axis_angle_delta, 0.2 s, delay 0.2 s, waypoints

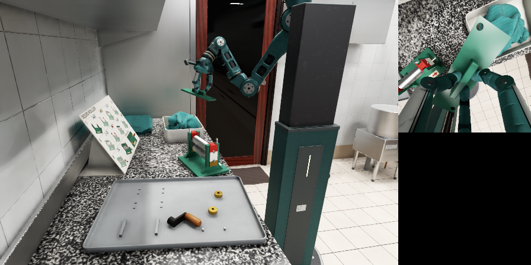R 225 395 1148, 7 20 -98, 62 -78 -11, 19, tips 0 -14 155, 17 10 153, -17 10 152. Base. Camera -997 631 1358, 93 -18 -33, -19 -98 1

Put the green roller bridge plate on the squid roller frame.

position: -0.4 0.0 0.3; rotation: 0.42 -0.90 0.12 0.3; gripper: 0.5; thumb: 0.0 2.9 -1.8; index: -1.0 -0.6 -0.4; middle: 0.7 -0.4 -0.3
base: -7.9 0.0 0.0
